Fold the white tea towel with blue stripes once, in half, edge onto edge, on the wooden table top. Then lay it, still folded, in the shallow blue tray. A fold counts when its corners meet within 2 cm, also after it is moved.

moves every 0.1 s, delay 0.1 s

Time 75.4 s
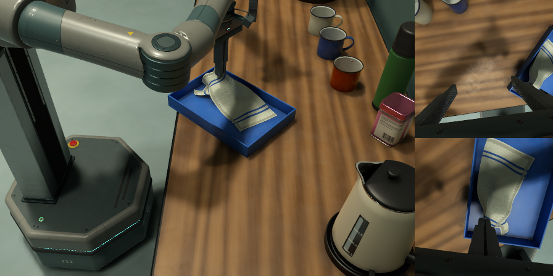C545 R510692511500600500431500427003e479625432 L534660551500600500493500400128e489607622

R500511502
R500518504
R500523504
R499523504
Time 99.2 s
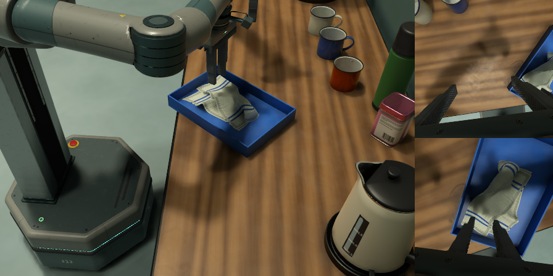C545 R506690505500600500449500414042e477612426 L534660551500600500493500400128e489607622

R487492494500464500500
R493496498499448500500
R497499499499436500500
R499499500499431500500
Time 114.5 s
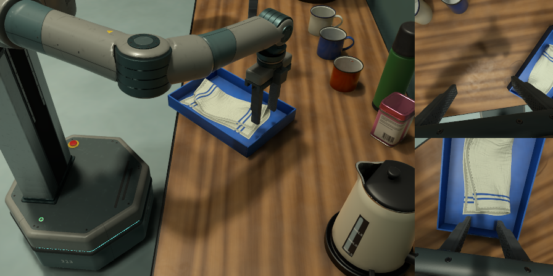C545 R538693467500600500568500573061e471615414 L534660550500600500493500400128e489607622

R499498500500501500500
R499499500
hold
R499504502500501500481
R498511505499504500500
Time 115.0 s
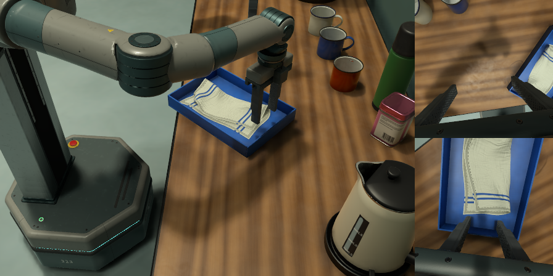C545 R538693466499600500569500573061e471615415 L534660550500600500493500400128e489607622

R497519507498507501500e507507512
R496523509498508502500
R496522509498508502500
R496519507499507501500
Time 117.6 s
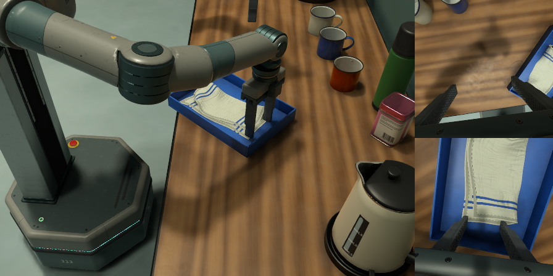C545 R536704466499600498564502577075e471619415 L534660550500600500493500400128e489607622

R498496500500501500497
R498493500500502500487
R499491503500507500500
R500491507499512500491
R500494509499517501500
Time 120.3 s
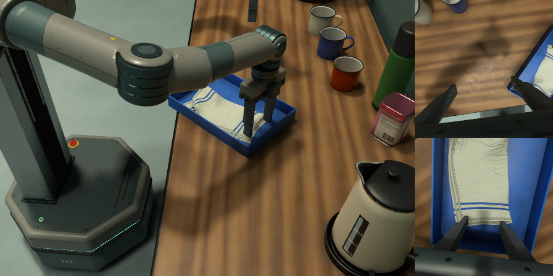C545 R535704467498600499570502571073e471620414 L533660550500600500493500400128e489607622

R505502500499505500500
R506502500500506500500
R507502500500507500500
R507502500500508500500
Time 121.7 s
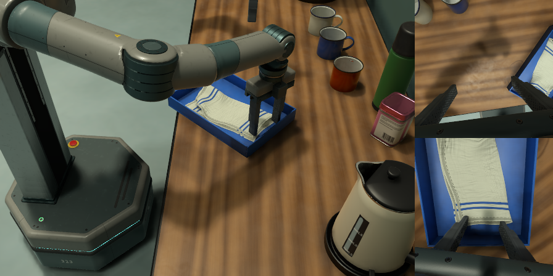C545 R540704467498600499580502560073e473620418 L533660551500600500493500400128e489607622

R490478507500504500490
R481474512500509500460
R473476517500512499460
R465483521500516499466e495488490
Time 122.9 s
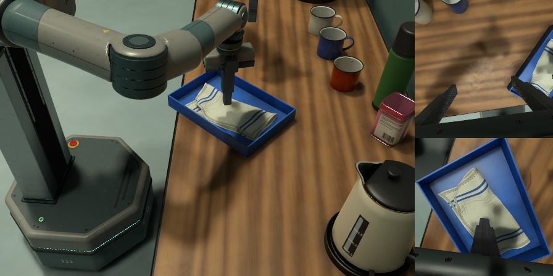C545 R513696483500600500598500518000e469614412 L533660550500600500493500400128e489606622

R485520509501506500500
R491516505501504500500
R496511503
R501507504
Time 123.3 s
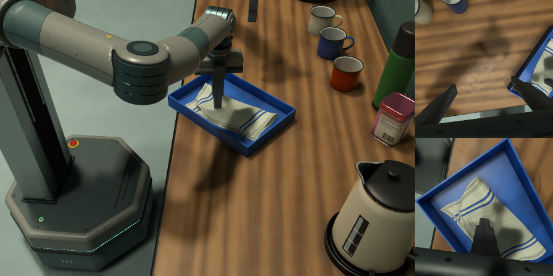C545 R507702487500600500600500510000e469618412 L534660550500600500493500400128e489606622

R505503507
R508501510
R510499512
R511499512
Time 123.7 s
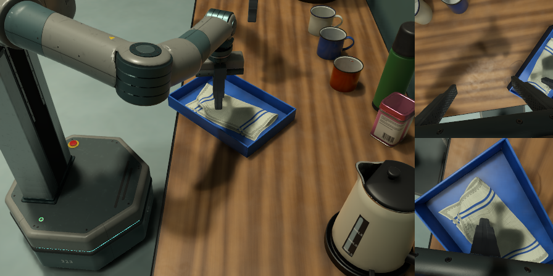C545 R508704488500600500600500509000e471619414 L534660550500600500493500400128e489606622

R510498511
R507494508
R502486504
R496474501500500497500
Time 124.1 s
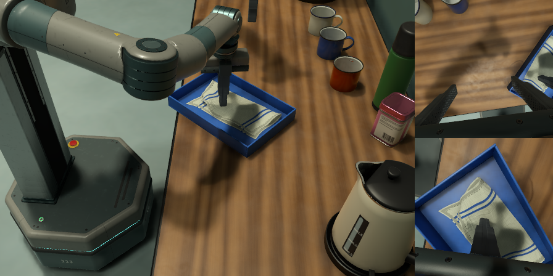C545 R512704492500600500600500509000e473619418 L534660551500600500493500400128e489606622

R488465500500500494540
R477466498501500491500e489478481
R468472497501500490500
R461479495501500489500
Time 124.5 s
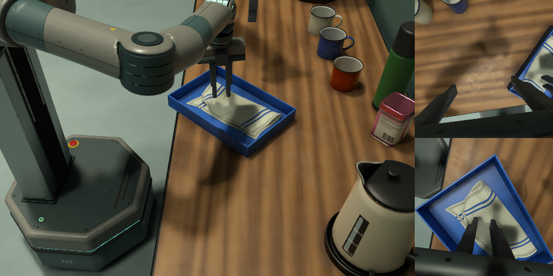C545 R509695492505600500599495509040e471614415 L534660551500600500493500400128e489606622

R459483496501500490500
R463486496501500491500
R471489497501500493500
R481493498
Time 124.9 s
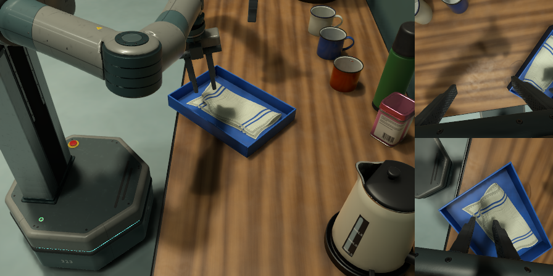C545 R498690491516599501598484509040e467610408 L533660551500600500493500400128e489606622

hold
hold
hold
hold
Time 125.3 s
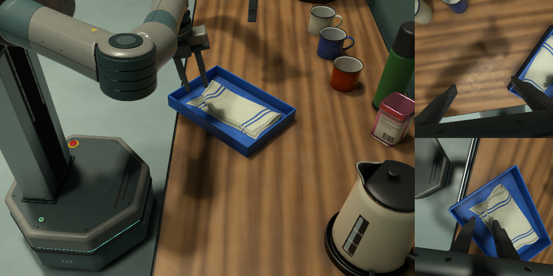C545 R493688490521598502597479509040e465610406 L534660550500600500493500400128e489606622

R501503499501495495490
R504508498502490490500
R505512497504486487500
R506513497504484485500
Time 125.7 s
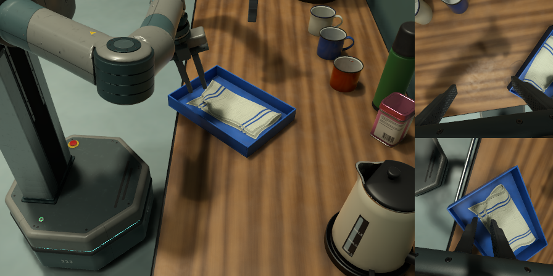C545 R493689490526596505595473514030e464611404 L534660551500600500493500400128e489606622

R506512498505484485500
R505512498505484484500
R505512498505484484500
R504512498504484485500
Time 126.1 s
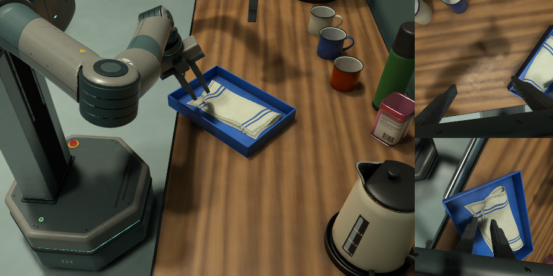C545 R496693489540590516586457528030e457617397 L534660550500600500493500400128e489606622

R504510498504487487500
R503508499503489489500
R504509501
R506511503e499508501
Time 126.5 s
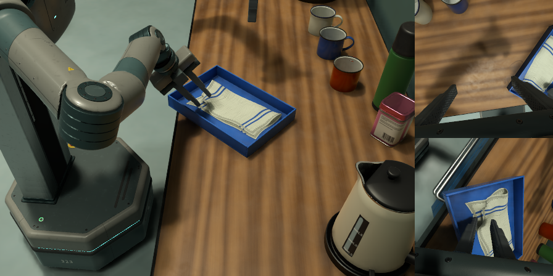C545 R497697488549583526574444538030e450623389 L534660550500600500493500400128e489606622

R508511505
R510508507
R510503507
R510501506
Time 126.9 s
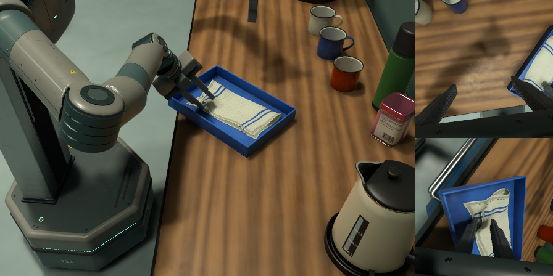C545 R500700490550582527572443539030e450626390 L534660550500600500493500400128e489606622

R507499504
hold
hold
R499499501
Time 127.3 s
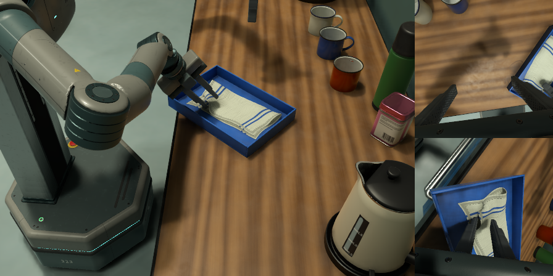C545 R502701491550582527572443539030e451626392 L534660550500600500493500400128e489606622

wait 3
R502499502
R505499503500500500492
R505499504
hold
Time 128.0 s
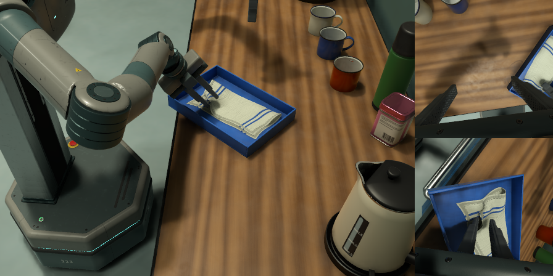C545 R503701491550582527572443539022e452626392 L534660550500600500493500400128e489606622

hold
hold
R499499500500500500489
hold
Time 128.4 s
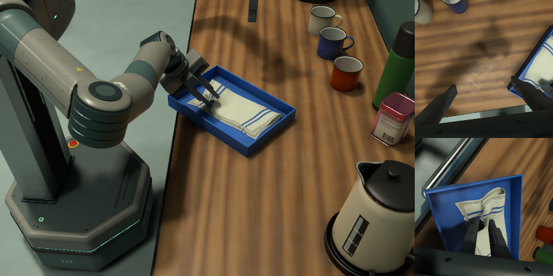C545 R504701492550582527572443539012e453626393 L534660550500600500493500400128e489606622

hold
hold
R499499500500500499494
R499499500500500499494
hold
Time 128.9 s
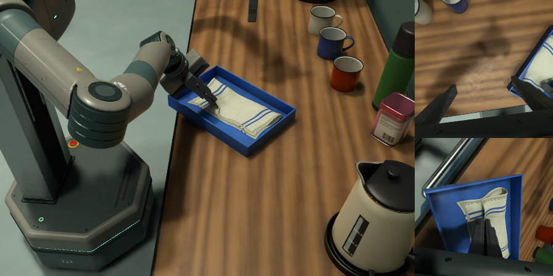C545 R504701492550582527572443539002e452626393 L534660550500600500493500400128e489606622

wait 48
R499498501
R499496501
R499492501
R500488501
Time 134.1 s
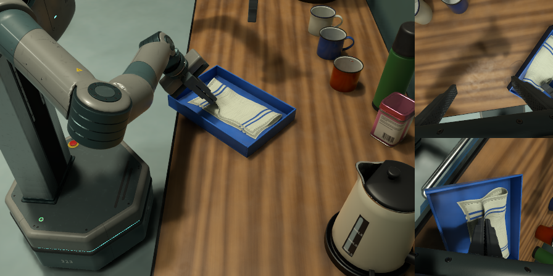C545 R504700492551582527572442539002e452626392 L534660550500600500493500400128e489606622

R500485501
R501485501
R501487501
R501491501
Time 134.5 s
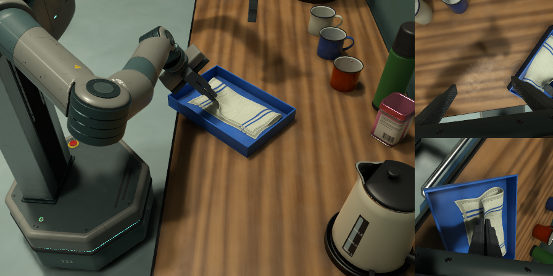C545 R504697492551582528572442539002e452624392 L534660550500600500493500400128e489606622

R500494501
hold
hold
hold
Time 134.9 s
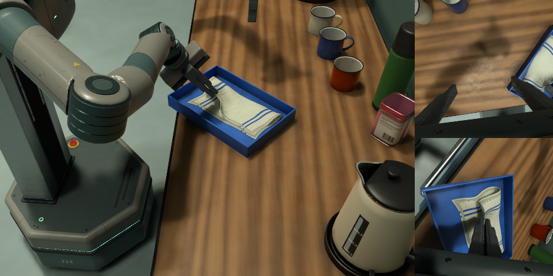C545 R505694492551582528572442539002e453622392 L534660550500600500493500400128e489606622

R501496500497500505500
R503493500495500509500e515477513
R507488500492500515500
R509486500490500518500
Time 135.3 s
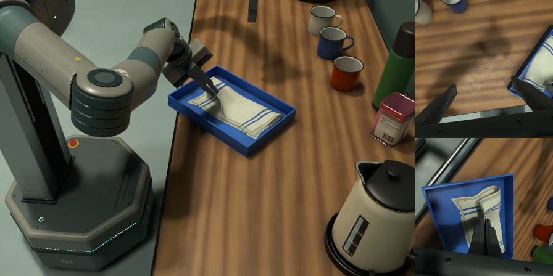C545 R505693492546585525575448541002e454620394 L534660550500600500493500400128e489606622

R510484500489500520500
R508486501490500519500
R505490501493500514500
hold
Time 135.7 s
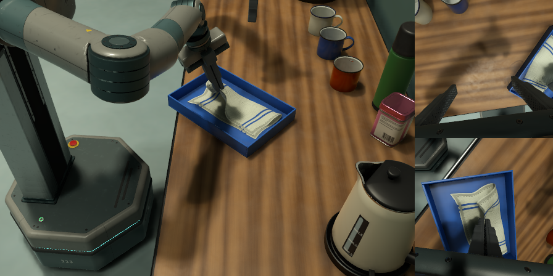C545 R509689492527595514584469545002e462608402 L534660550500600500493500400128e489606622

hold
hold
hold
hold
R498500500497500505500
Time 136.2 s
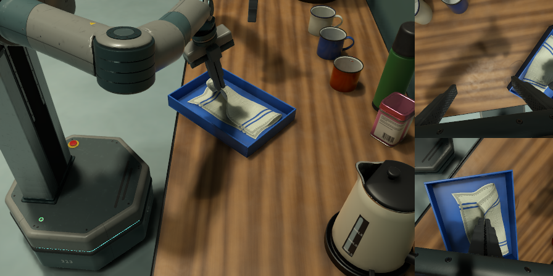C545 R509688492523597512585474546002e465606405 L534660550500600500493500400128e489606622

R497500500494500511500
R496500499491500516500
R496500499490500519500
R495501498489500521500e523495538
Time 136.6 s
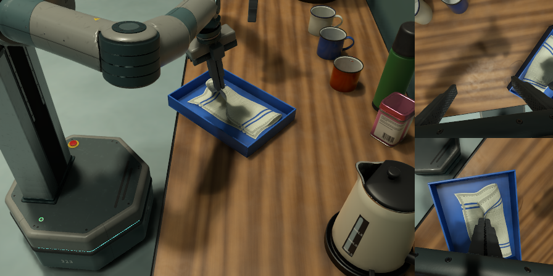C545 R509689491514599507587484547002e467605410 L534660550500600500493500400128e489606622

R494501498488500522500e523498540
R494501498488500522500e523500543
R494502498488500522500e522505544
R494502498488500522500e521507546
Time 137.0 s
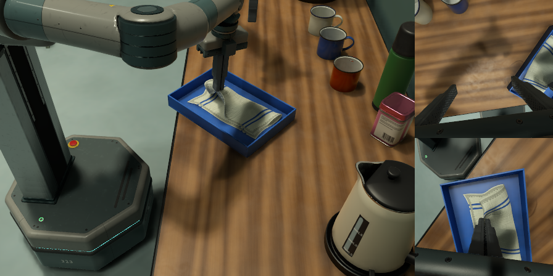C545 R507689491490599495587511547002e474603421 L534660550500600500493500400128e489606622

R494502499488500522500
R495501499490500519500
R496500499492500516500
R497500499494500510500
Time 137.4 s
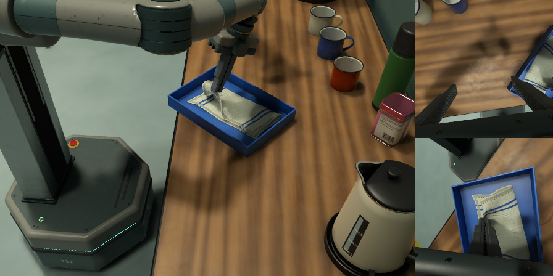C545 R506690490469594483582535544002e480605435 L534660551500600500493500400128e489606622

hold
hold
R499499500
hold
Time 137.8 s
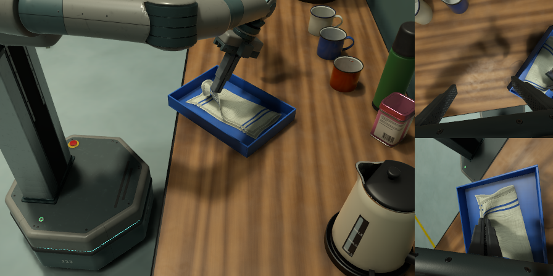C545 R505691490459588477578547542002e482607441 L534660551500600500493500400128e489606622

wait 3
R499499499
hold
hold
R495500497
R491502495
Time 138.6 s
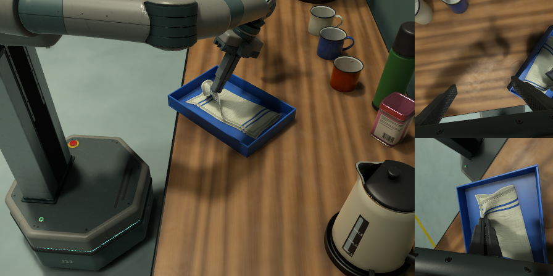C545 R506691490459588477578547542002e482607441 L534660551500600500493500400128e489606622

R485504492
R481505491
R480506492501500501500
R483505493
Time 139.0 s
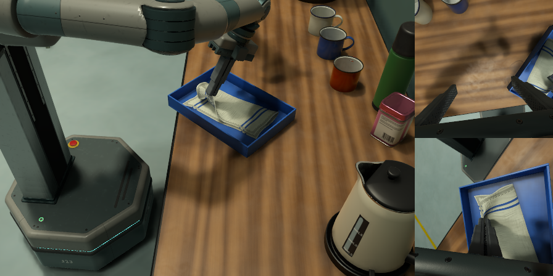C545 R501692487459588477578547542002e481608437 L534660551500600500493500400128e489606622

R489503496
R494501498
R497500499
hold
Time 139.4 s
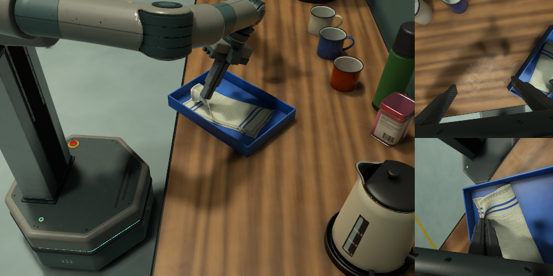C545 R498693486458588478577547542002e480608434 L534660551500600500493500400128e489606622

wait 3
R502501502501500497500
R506502504503500494500
R512503508505500490500
R517503511507500487500
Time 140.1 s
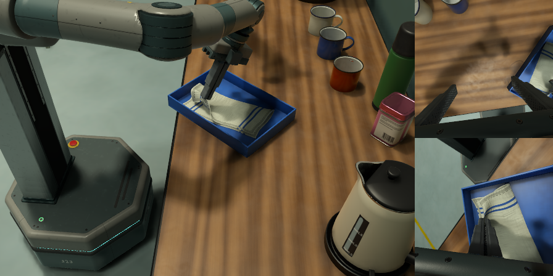C545 R499694487460589479579545543002e480608433 L534660551500600500493500400128e489606622

R522502514508500484500
R524500516509500482500
R523496516510500481500
R520492514510500482500
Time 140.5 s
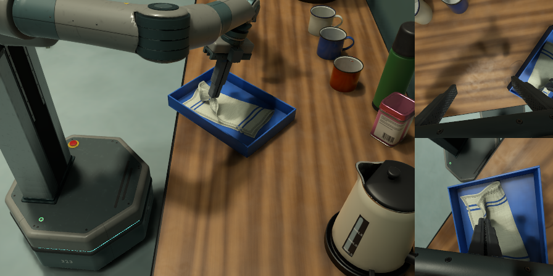C545 R505695490475596486584529545002e478607430 L534660551500600500493500400128e489606622

R517485510508500485500
R513479506506500488500
R510477503505500490500
R506478501505500492500
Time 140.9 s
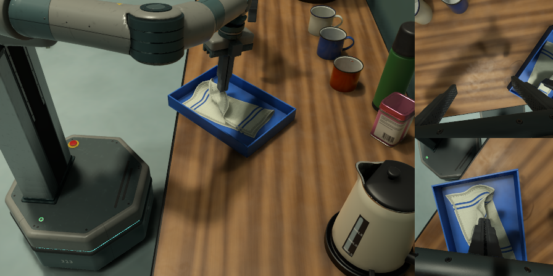C545 R511691494492600496588509547002e476605425 L534660550500600500493500400128e489606622

R503485500504500494500e495490492
R501491500e497495495
hold
hold
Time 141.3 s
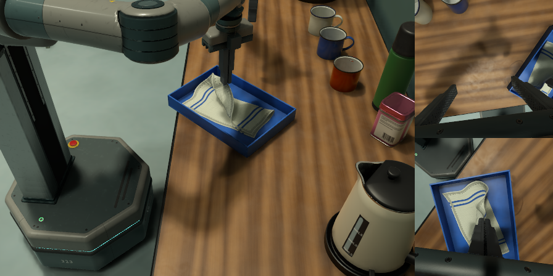C545 R513686495500600500588500548002e474601421 L534660550500600500493500400128e489606622

hold
hold
hold
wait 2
R496498497499500502500
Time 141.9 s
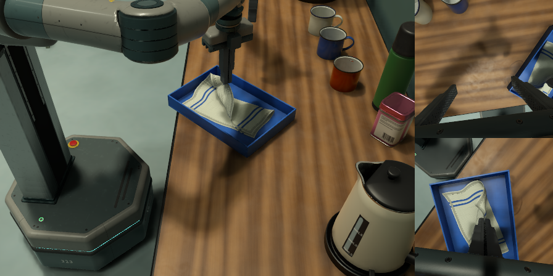C545 R513686495500600500588500548002e474601421 L534660550500600500493500400128e489606622

R492498494498500504500
R487497490496500506500
R484497488495500508500
R484498488495500509500
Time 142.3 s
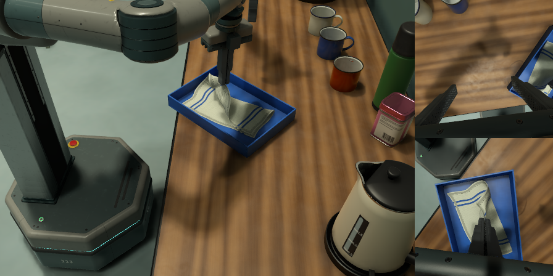C545 R511686493495600498588505548002e474601421 L534660551500600500493500400128e489606622

R485499489495500509500
hold
hold
R497499498
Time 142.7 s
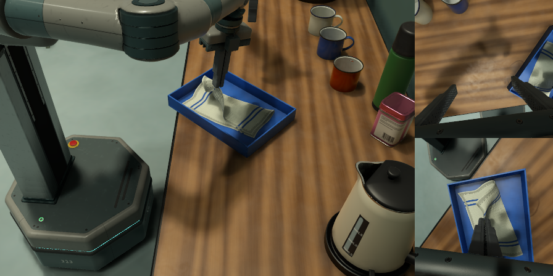C545 R507685490487599493587514547002e474600422 L534660551500600500493500400128e489606622

R498499499
hold
hold
R497499499500500500540
R495498497500500500540
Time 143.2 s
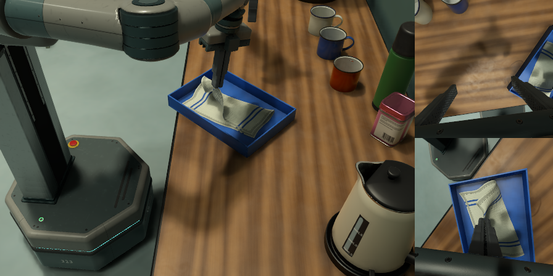C545 R507685489486599493587515547002e474600422 L534660551500600500493500400128e489606622

R491495496501500499540
R489492495502500497525
R489488497503500494500
R491485500504500491500
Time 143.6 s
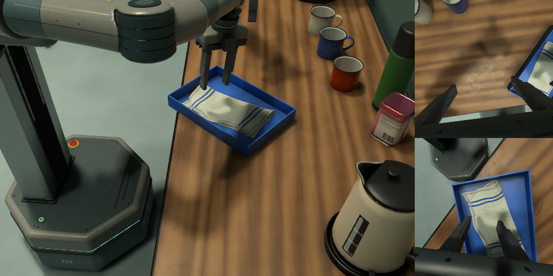C545 R504684488488599494587513547061e473600420 L534660551500600500493500400128e489606622

R494484503505500490500
R497486504505500491500
R499490503
hold
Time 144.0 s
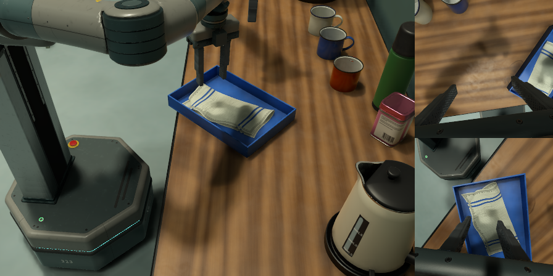C545 R503680488498600499588502548061e469597414 L533660550500600500493500400128e489606622

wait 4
R498499501
hold
hold
hold
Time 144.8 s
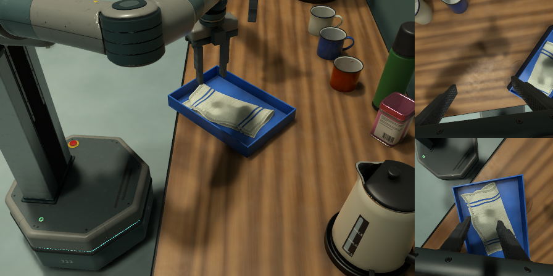C545 R503679489499600500588501548061e468597412 L534660550500600500493500400128e489606622

R500513501500500500460
R501526503500500500460e506514506
R503537504500500500460
R504540504500500499473
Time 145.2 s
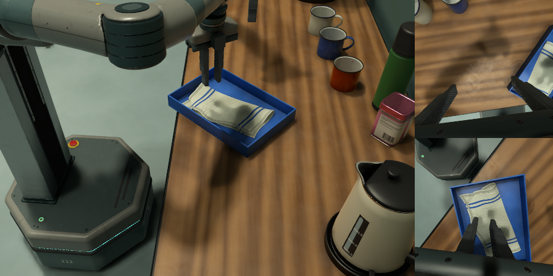C545 R503684489499600500588501548019e469599413 L533660550500600500493500400128e489606622

R504541504
R503540504
R502535504
R501528503
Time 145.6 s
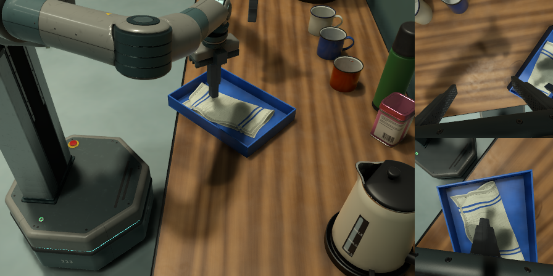C545 R505697491500600500588500548000e471606415 L534660550500600500493500400128e489606622

R501520502
R500513502
R504507504
R508503507
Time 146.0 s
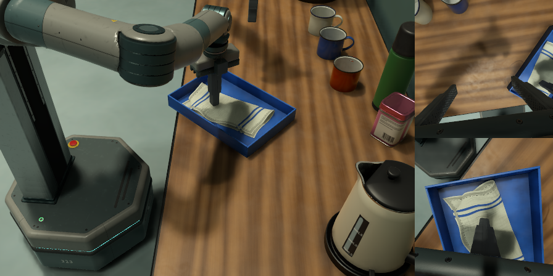C545 R505704491500600500588500548000e472611417 L534660550500600500493500400128e489606622

R513501511
R516500513
R516499513
R514498512
